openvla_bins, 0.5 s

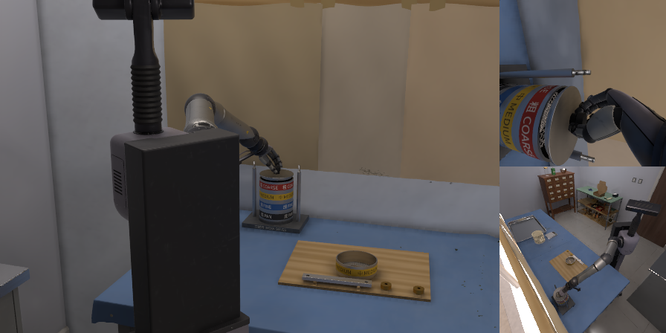R 90 11 2173, 56 79 27, 6 -37 93, 17, tips 12 25 104, 18 53 105, 3 57 105, -10 50 102. Base. Camera 800, 0 -96 -27

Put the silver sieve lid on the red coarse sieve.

127 137 131 129 128 127 12 128 117 131 129 133 129 127 135 130 128 130 129 128 128 128
